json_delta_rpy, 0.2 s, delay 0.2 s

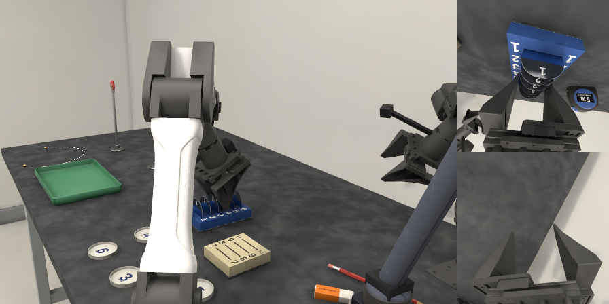R 313 -312 915, 61 13 -79, 68 -60 42, 75. L 442 50 841, 4 -49 -87, 100 9 -1, 50. Camera -350 423 1241, 85 -43 -31, -44 -90 1

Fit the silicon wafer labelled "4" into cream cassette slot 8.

{"left": {"position": {"x": -0.6, "y": 0.3, "z": 8.1}}}
